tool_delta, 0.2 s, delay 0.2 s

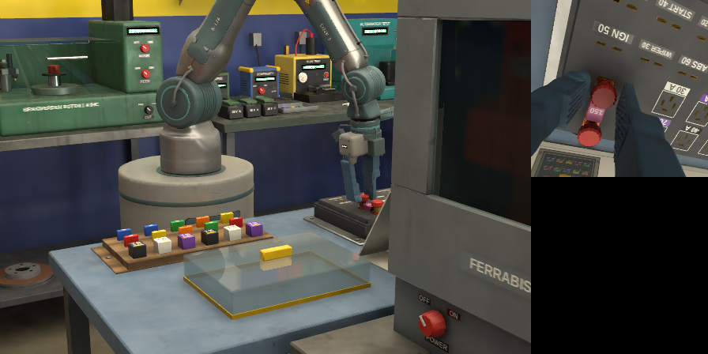R 229 424 1571, 8 100 6, 84 -10 54, 31. Base. Camera 499, 0 24 97, 100 0 0

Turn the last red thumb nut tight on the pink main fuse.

R512496489500512397500 B500500500
